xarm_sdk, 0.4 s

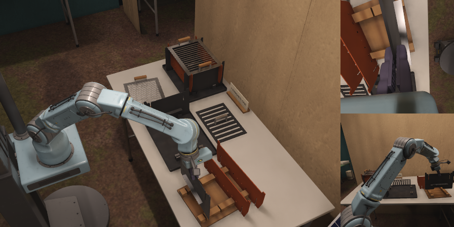R 515 -486 215, 4 -34 -94, -100 -2 -3, 3. Base. Camera 161 -1140 1300, 27 65 -72, 91 -40 -2
arm.set_servo_cartesian([515.1, -485.9, 215.1, -178.0, -19.6, -89.4])
arm.set_gripper_position(32)
base.move(0.0, 0.0, 0.0)

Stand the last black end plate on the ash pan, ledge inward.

arm.set_servo_cartesian([526.8, -454.0, 270.9, -178.0, -19.9, -105.8])
arm.set_gripper_position(0)
base.move(0.1, 0.0, 0.0)
